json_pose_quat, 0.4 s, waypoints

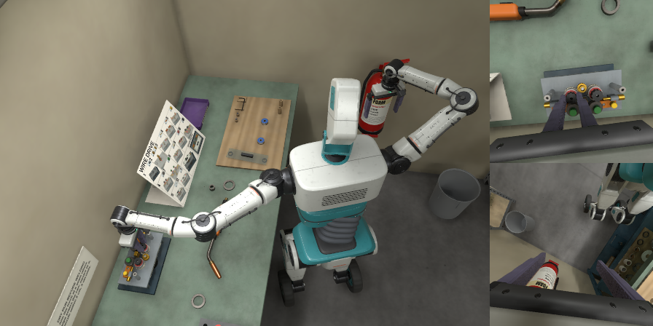R 381 -336 219, 0 0 -100, 0 100 0, 128. L 5 799 122, 0 -1 -100, -95 31 0, 27. Base. Camera -730 395 1600, 58 -4 -82, -18 -98 -7
{"right": {"position": [0.381, -0.336, 0.219], "rotation": [0.000, 0.000, 1.000, 0.000], "gripper": 0.128}, "left": {"position": [0.005, 0.799, 0.122], "rotation": [0.001, 0.586, -0.810, 0.002], "gripper": 0.027}, "base": [0.000, 0.000, 0.000]}

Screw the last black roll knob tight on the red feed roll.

{"left": {"position": [0.007, 0.800, 0.122], "rotation": [0.001, 0.173, -0.985, 0.000], "gripper": 0.000}}
